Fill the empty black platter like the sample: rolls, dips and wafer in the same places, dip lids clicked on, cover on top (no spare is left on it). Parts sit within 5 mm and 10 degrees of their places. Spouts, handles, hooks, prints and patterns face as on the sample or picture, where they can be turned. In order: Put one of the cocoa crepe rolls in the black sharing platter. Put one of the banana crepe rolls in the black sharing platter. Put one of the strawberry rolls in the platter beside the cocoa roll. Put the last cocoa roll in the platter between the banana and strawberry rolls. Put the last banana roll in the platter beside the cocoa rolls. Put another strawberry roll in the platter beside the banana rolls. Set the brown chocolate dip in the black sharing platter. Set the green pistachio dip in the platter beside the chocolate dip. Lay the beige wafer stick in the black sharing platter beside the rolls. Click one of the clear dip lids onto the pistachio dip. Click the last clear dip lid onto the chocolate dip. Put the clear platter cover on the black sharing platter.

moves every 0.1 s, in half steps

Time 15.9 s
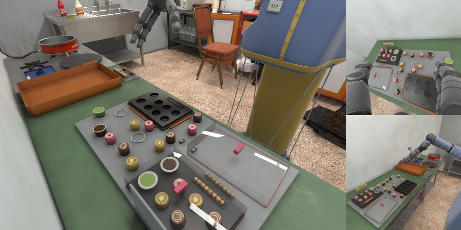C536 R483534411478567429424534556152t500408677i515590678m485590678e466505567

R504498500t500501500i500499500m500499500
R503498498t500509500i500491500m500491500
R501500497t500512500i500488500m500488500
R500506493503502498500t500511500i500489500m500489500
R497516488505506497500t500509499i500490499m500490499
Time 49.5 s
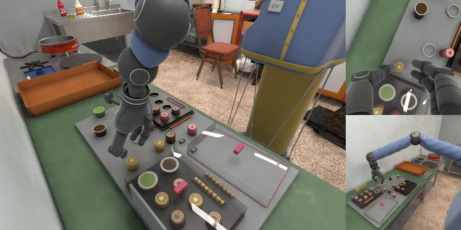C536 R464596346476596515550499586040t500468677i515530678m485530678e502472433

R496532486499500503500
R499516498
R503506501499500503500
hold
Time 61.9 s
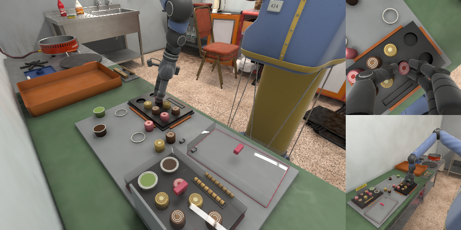C536 R481604431469595500501500600023t500476677i515522677m485521678e467464511

Rt500498500i500503500m500502500
R503498501t500496500i500504500m500504500
Rt500495500i500505500m500505500
Rm500505500
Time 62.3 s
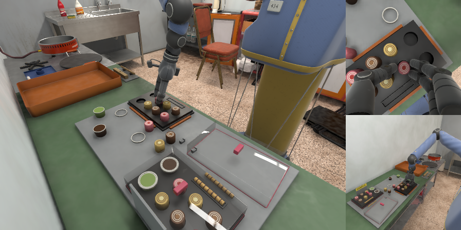C536 R481605431469595500501500600030t500473677i515526678m485525678e467465511

Rt500497500m500504500
hold
R503488501
R502478499500498500500i500501501
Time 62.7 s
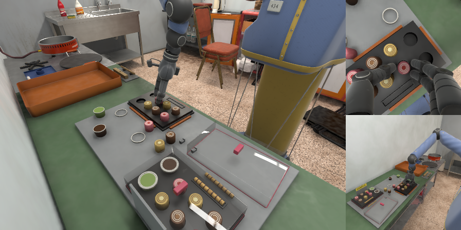C536 R481604431469595500501500600036t500470677i515528678m485529678e467465511

R495462491500496500500
R484456482500494500500t500496500i500505501m500504500
R464466464502488499500t500492500i500508500m500508500e502486511
R440482445501480497500e501498502
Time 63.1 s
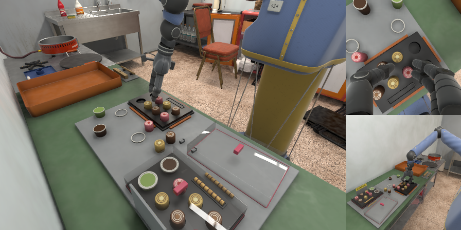C536 R474597425470595498493500600046t500465677i515534678m485533678e468460513

R423494432501474497500e499508494
R413496424501470497500
R410496422499470498500
R410496422497470499500
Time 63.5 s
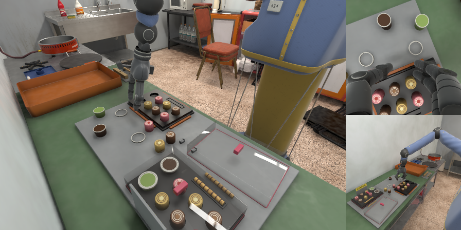C536 R455596409474596493473499596052t500462677i515537678m485537678e468462510

R409496420498470501500
R410498419498468501500e493542469
R414498421498470501500e493546469
R417502429498472501500
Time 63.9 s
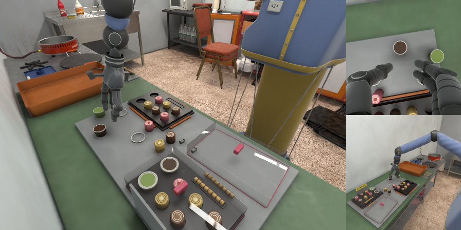C536 R436597393477597488452499588052t500462677i515537678m485537678e467469503

R434510442497478502500
R457522461497486502500
R477520479498492504500
R495514491
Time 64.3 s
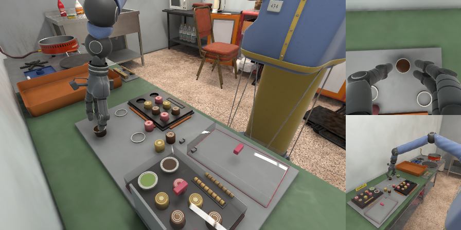C536 R427601385477596485444499583052t500462677i515537678m485537678e467474496

hold
R503500501
hold
R502498499500500500500
hold
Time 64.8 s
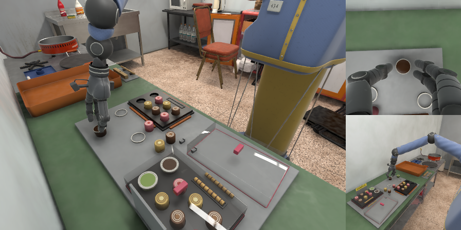C536 R427601385477596485444500583052t500462677i515537678m485537678e467475496

hold
R504500500
R504504500
R503512498
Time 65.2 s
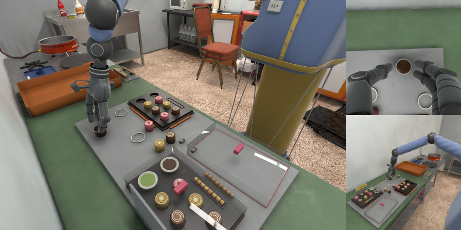C536 R427603385477596485444500583052t500462677i515537678m485537678e467475495

R503518498t500505500i500495500m500495500
R503520498
R502516499t500505500i500495500m500495500
Rt500505500i500495500m500495500
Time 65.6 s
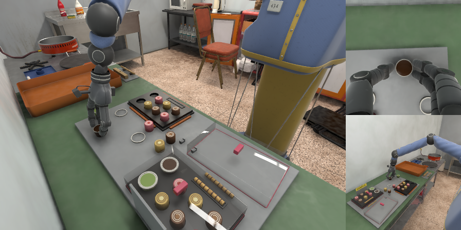C536 R427607385477596485444500583043t500467677i515532678m485532678e467478494

Rt500505500i500495500m500495500
R503496501t500505500i500495500m500495500
Rt500501500i500499500m500499500
Rt500504499i500497499m500497499
Rt500507497i500495498m500495498
R502496499t500508497m500494498
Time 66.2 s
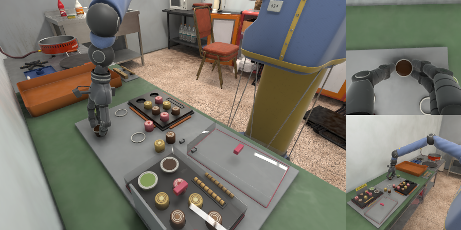C536 R427607385477596485444500583038t500469677i515529678m485529678e467478495

R503488501t500508497i500494498m500494498
R506478501
R513458513500498500500
R523442526t500508499i500494499
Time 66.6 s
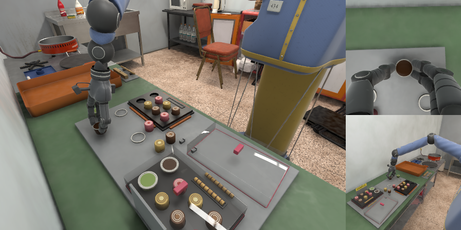C536 R428603386477596484443500582037t500470676i515529678m485529678e467475497

R538440550500498500500
R552452569500496500500
R562472582e495472580
R566490588502496499500
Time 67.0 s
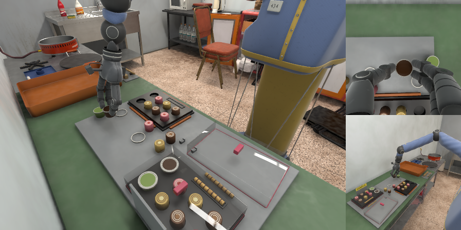C536 R438593399477596483441500581037t500470677i515529678m485529678e466467512

R570498591502494499500
R570498591502494499500
R571498593
R571498593501496497500e503498585
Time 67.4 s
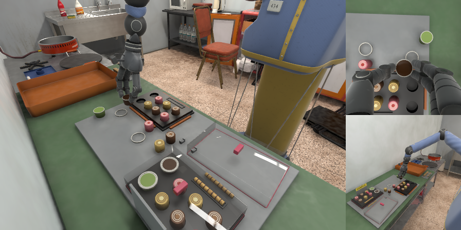C536 R452593419477596483438500579037t500470677i515529678m485529678e466465531

R571498593501494497500
R570498591503494498500e502522591
R568502587503496498500e499544590
R561508580502496499500e503538581
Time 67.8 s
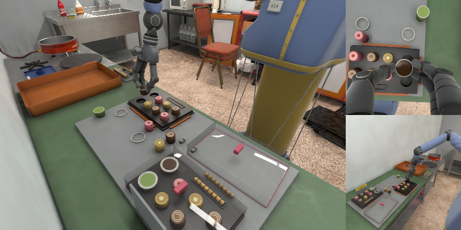C536 R467593438478596482436500576037t500470677i515529678m485529678e467469551

R548522562502496499500e503528559
R532530541
R517528520
R509518506
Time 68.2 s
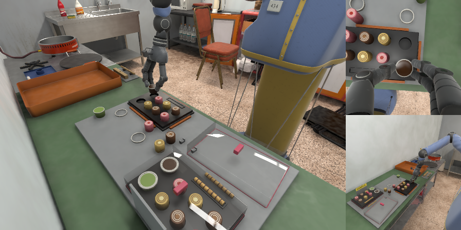C536 R474599448479596482434500575037t500470677i515529678m485529678e467474558

R504508500
hold
hold
R503498501
R502502499
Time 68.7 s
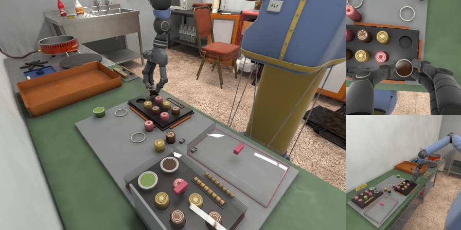C536 R474600448479596482434500575037t500470677i515529678m485529678e467474558

R502506499
R503510498
R503512498
R502514499t500506498i500495499m500495499
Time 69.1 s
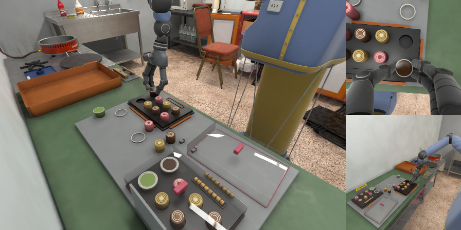C536 R474603448479596482434500575037t500470677i515529678m485529678e466476557

R503512501t500502500i500498500m500498500
R503508501t500499500i500501500m500501500
R503502501t500498500i500502500m500502500
Rt500497500i500504500m500504500
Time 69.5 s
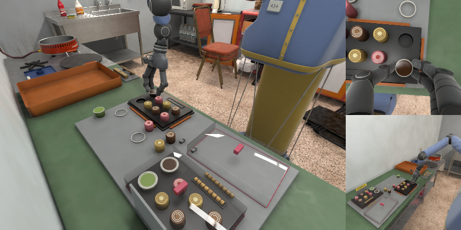C536 R474605448479596482434500575040t500468677i515530678m485531678e466477557

Rt500496500i500505500m500504500
Rt500495500
Rt500497500
hold
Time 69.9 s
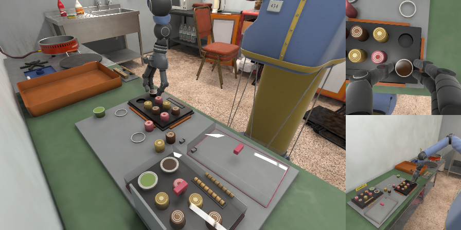C536 R474605448479596482434500575049t500463677i515535679m485534678e466478557

R502490499
R500480496
R488466488e504484502
R472456482500502500500t500498500i500501500m500502500e506474501
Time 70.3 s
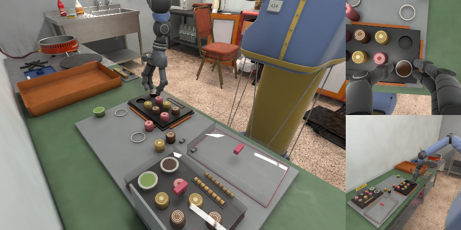C536 R473602447479596482434500575049t500463677i515535679m485535678e466475557

R451464469500506500500
R429478457500508500500
R414490447500508500500
R407496444500508500500e492500453
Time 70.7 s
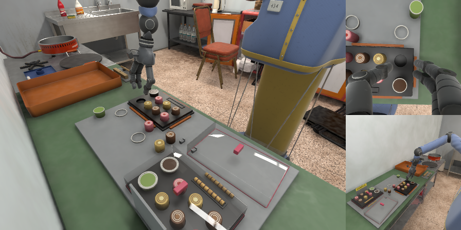C536 R458597439479596483438500578052t500462677i515536679m485536678e466473552

R409496443501510502500
R408494442499510503500
R406496443499510503500
R407496444499510503500
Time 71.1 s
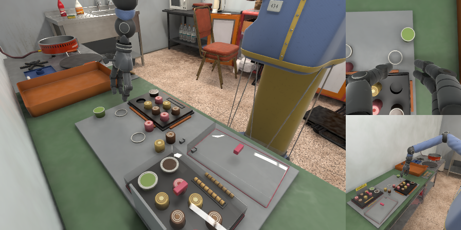C536 R437597427478596485444500583052t500462677i515536679m485536678e464473539

R413498446499510503500e495510438
R420502450499508503500e497510441
R439512462499506503500e496520451
R461520475e495526465
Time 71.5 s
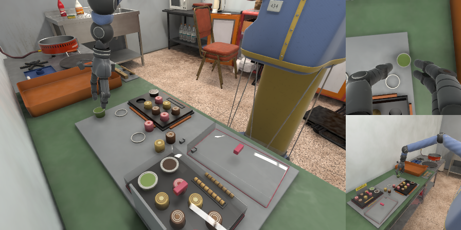C536 R420598417477596487449500586052t500462677i515536679m485536678e463475526

R483518487e497520483
R496512498e498514492
R502504499e498512497
R503498498498502501500e499506498
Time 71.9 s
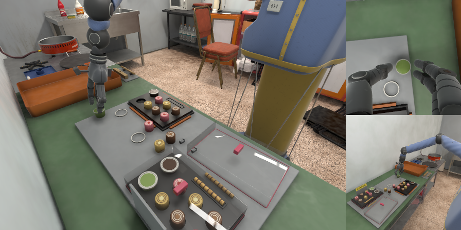C536 R417602415476596487449500586052t500462677i515536679m485536678e463478524

hold
hold
R503500501
R503504501
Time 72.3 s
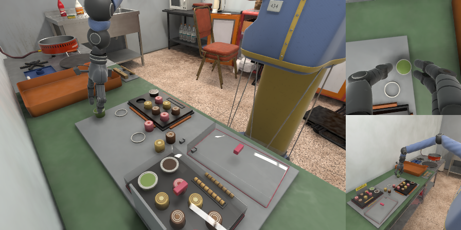C536 R417602415476596486450500587052t500462677i515536679m485536678e463477524

R503512501
R504518500t500506500i500495500m500495500
R502518499i500494500m500494500
R502514499t500506500
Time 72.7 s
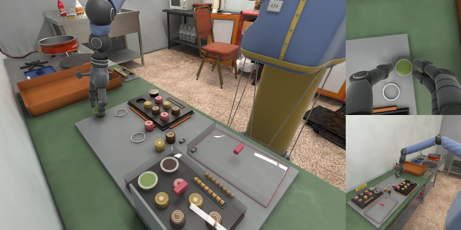C536 R417606415476596486450500587045t500466677i515533679m485533678e462480523

Rt500507500i500494500m500494500
R504500500t500507500i500494500m500494500
Rt500501500i500494500m500499500
Rt500504499i500497499m500497499
Rt500507497i500496498m500495498
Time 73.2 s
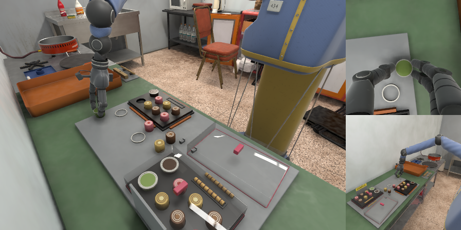C536 R417607415476596486450500587038t500469678i515529679m485530679e462480523

Rt500510497i500495498m500493498
R503496501m500494498
R503488501i500494498
R506476501
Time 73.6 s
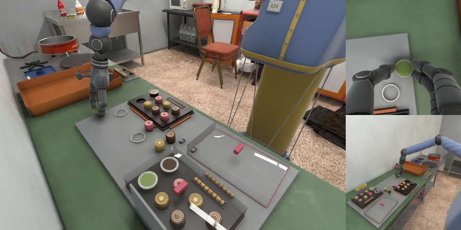C536 R417606415476596486450500587037t500470677i515529678m485530678e462480523

R514462503500502500500
R528454511500506500500
R555464525500516500500
R580482538500524500500
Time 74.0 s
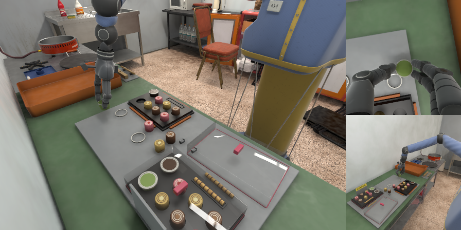C536 R425599419475596488457501590037t500470677i515529678m485530678e463476528

R600496549502528499500e501494525
R611496551502530499500e503492520
R614496552502532499500e502494515
R608500549502530499500e501498509
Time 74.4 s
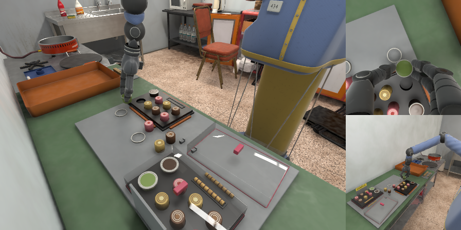C536 R448598430473596493478501598037t500470677i515529678m485530678e464474533

R585502539502524499500e500500500
R562506528502518499500
R534506514502510499500
R517504504
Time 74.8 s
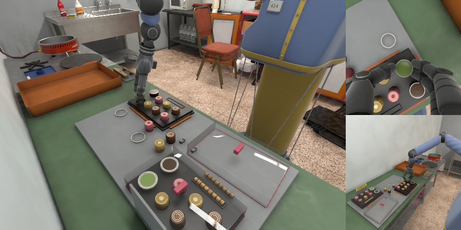C536 R459600435472596496489500599037t500470677i515529678m485530678e464474534

hold
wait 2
R503498501
R503500501
R504506500
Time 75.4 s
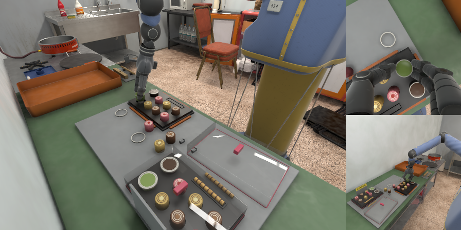C536 R459600435472596497489500599037t500470677i515529678m485530678e464474533

R504510500
R503512501
R503514501t500506498i500496499m500495499
R502512499t500502500i500498500m500498500
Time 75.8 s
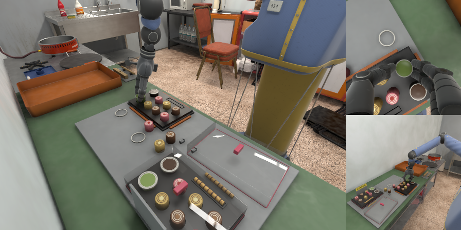C536 R459604435473596497489500599037t500470677i515529678m485530678e463476533

R502506499t500499500i500501500m500501500
Rt500498500i500502500m500502500
R504498500t500497500i500504500m500504500
Rt500496500i500505500m500504500
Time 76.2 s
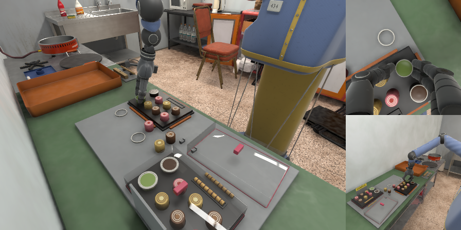C536 R459605435472596497489500599041t500468677i515531678m485532678e463477532

Rt500495500m500504500
Rt500497500m500501500
R502496499
R502488499500502500500
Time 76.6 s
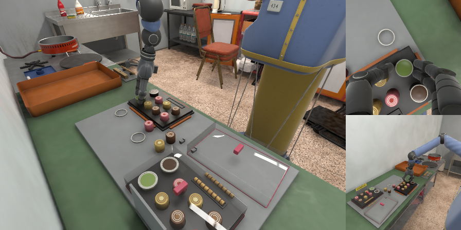C536 R459605435472596497489500599049t500464677i515535678m485535678e463477532

R505476497500504500500
R517456485497510499500
R532442471493522497500t500506500i500495500m500495500e506472480
R552448451491538494500t500512500i500488500m500488500e506476452
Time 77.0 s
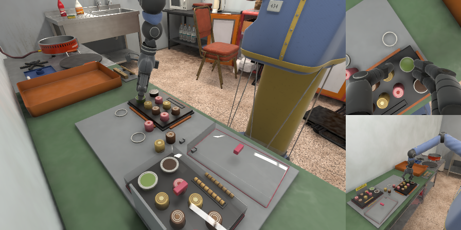C536 R462597432473596497498503600047t500464677i515534678m485534678e464472530

R570466434489552493500t500504499i500497499m500497499e510468421
R578484421488560491500t500504499i500497499m500497499e514466404
R584492418487564490500t500502499i500499499m500499499e514482404
R585496417487566490500t500506499i500495500m500495500e511506407
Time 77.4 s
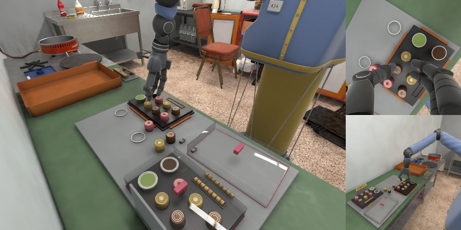C536 R478593416478598498539511591034t500472676i515528678m485528678e467466511

R585498417487568490500t500503500i500498500m500498500e521490400
R584498418488568491500t500502500i500496500m500496500e526486402
R587496416488568491500t500501500i500499500m500499500e523504408
R586498419489568490500t500504499i500497499m500497499e531498408
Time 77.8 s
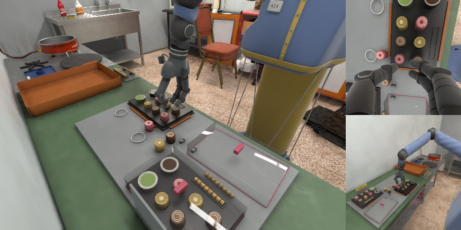C536 R496593398484599498579514559026t500475676i515524678m485524678e472464489

R584498418492568491500t500501500i500501500m500501500e535492408
R585496417492568491500t500503500i500498500m500498500e533510412
R585498417492566491500t500499501i500501501m500501501e526530420
R585498417492566491500t500502500i500498500m500498500e541508414
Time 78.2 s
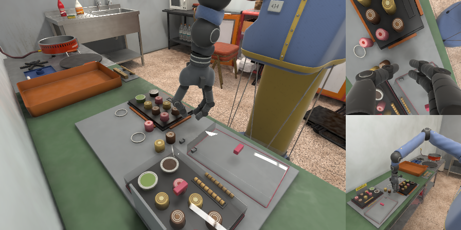C536 R514593380490599499599510513023t500478676i515524678m485523678e479465469

R585498417495568491500t500498500i500499500m500499500e545500416
R585496417496568493500i500499500m500499500e541518421
R585498420496568493500e535538427
R581500422498566492500e537536430
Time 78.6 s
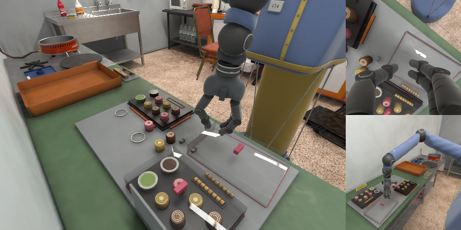C536 R531593362495600500593505463024t500476676i515523678m485523678e489468451

R577500427498560492500e548508433
R560502442499548494500e544502445
R543502459498534497500e528512462
R522506479499518498500
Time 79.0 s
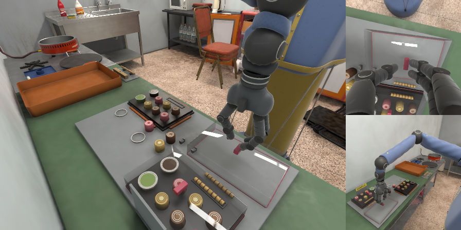C536 R544594349499600501573501432024t500476676i515523678m485523678e498469439

R510504494499506498500
hold
hold
hold
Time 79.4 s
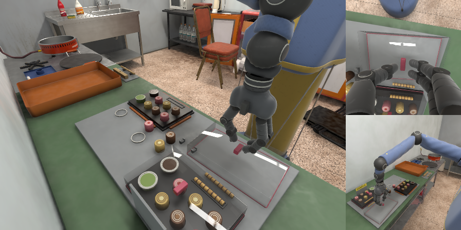C536 R545594348500600500571500430024t500476676i515523678m485523678e498471438

R502500499498500501500
R502506499
R502514499
R502518499499500503500t500503500i500497500m500497500
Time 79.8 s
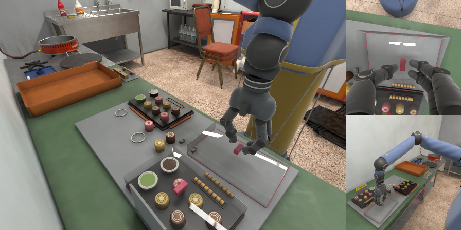C536 R545596348500600500571500430024t500476676i515523678m485523678e498472438

R502518499t500504500i500496500m500496500
R503516501i500496500m500496500
R503508501t500504500i500496500m500496500
Rt500504500i500496500m500496500
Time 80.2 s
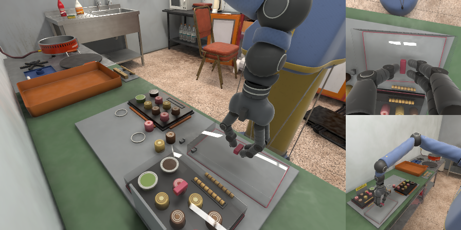C536 R545600348499600500571500430016t500480676i515519678m485519678e498474437

Ri500496500m500496500
Rt500501500i500496500m500496500
Ri500499500m500499500
Rt500504499i500498499m500498499
Rt500507497i500496498m500496498
R504498502
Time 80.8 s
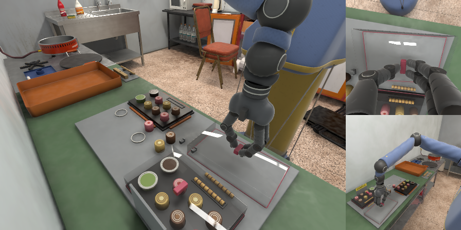C536 R545600348499600499571500430011t500482676i515516678m485516678e498474437

R504498507500498500500t500507497i500495498m500495498
R505498511500496500500
R507498515500494500500
R507498515500494500500t500506498
